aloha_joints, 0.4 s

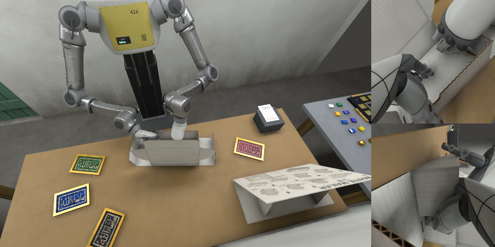R joints 24 25 -52 101 14 -36 -36, 632 -10 23, 75 3 -66, 2 100 6, 0, tips 17 44 134, 25 60 136, 6 56 135, -12 54 130. L joints 28 27 -41 108 27 -83 28, 584 119 29, -15 9 -98, -88 44 17, 104, tips 9 10 133, 24 -110 136, 6 -115 135, -12 -113 131. Torso joints 833. Base. Camera 1035 52 877, -53 14 -83, 25 97 0
[0.480, 0.473, -0.723, 1.881, 0.469, -1.443, 0.486, 1.00, 0.009, 0.010, 0.133, 0.024, -0.110, 0.136, 0.006, -0.115, 0.135, -0.012, -0.113, 0.131, 0.416, 0.437, -0.916, 1.763, 0.238, -0.625, -0.622, 0.00, 0.017, 0.044, 0.134, 0.025, 0.060, 0.136, 0.006, 0.056, 0.135, -0.012, 0.054, 0.130, 0.833, 0.000, 0.000, 0.000]

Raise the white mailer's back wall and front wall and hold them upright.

[0.534, 0.529, -0.803, 1.859, 0.540, -1.408, 0.550, 1.00, 0.008, 0.009, 0.133, 0.025, -0.112, 0.135, 0.008, -0.122, 0.135, -0.012, -0.113, 0.131, 0.395, 0.423, -0.914, 1.727, 0.201, -0.580, -0.640, 0.00, 0.018, 0.056, 0.130, 0.024, 0.049, 0.132, 0.007, 0.053, 0.133, -0.011, 0.053, 0.131, 0.831, 0.000, 0.000, 0.000]
